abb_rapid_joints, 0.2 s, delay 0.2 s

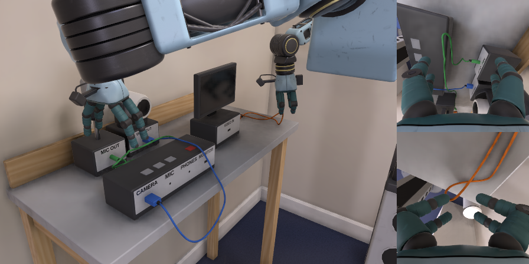R joints 81 73 -118 129 67 -71 122, 290 -278 51, -12 -7 -99, 49 -87 0, 39, tips 19 -27 112, 19 28 112, -19 27 112, -19 -27 112. L joints 59 66 -69 105 80 -81 -132, 455 290 132, 2 -10 -99, 98 18 0, 112, tips 18 65 131, 19 -65 131, -19 -65 131, -19 65 131. Torso joints 755. Base. Camera -85 693 417, 56 -73 -40, -79 -61 0
T_ROB_R: MoveAbsJ [80.6,73.3,-117.8,129.3,67.0,-70.7,122.1], vmax, fine, tool0;
T_ROB_R: g_MoveTo 38.7;
T_ROB_R: Set_thumb [18.5,-27.3,111.6];
T_ROB_R: Set_index [18.6,27.5,111.9];
T_ROB_R: Set_middle [-18.6,27.1,111.8];
T_ROB_R: Set_ring [-18.6,-27.3,111.7];
T_ROB_L: MoveAbsJ [58.6,65.8,-68.7,105.4,79.7,-81.3,-132.2], vmax, fine, tool0;
T_ROB_L: g_MoveTo 111.7;
T_ROB_L: Set_thumb [18.1,64.8,131.0];
T_ROB_L: Set_index [18.6,-64.9,131.2];
T_ROB_L: Set_middle [-18.6,-64.9,131.2];
T_ROB_L: Set_ring [-18.6,64.8,131.4];
Set_torso [754.9];
Set_base [0.0,0.0,0.0];

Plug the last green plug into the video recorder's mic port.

T_ROB_R: MoveAbsJ [81.7,74.3,-116.8,130.6,68.5,-72.6,121.7], vmax, fine, tool0;
T_ROB_R: g_MoveTo 39.1;
T_ROB_R: Set_thumb [18.5,-27.7,112.2];
T_ROB_R: Set_index [18.6,27.8,112.0];
T_ROB_R: Set_middle [-18.6,27.3,111.9];
T_ROB_R: Set_ring [-18.6,-27.5,111.8];
T_ROB_L: MoveAbsJ [58.5,67.3,-68.3,110.6,79.9,-82.2,-128.5], vmax, fine, tool0;
T_ROB_L: Set_index [18.6,-65.1,131.5];
T_ROB_L: Set_middle [-18.6,-65.0,131.5];
T_ROB_L: Set_ring [-18.6,63.9,131.1];
Set_base [0.0,0.2,0.0];
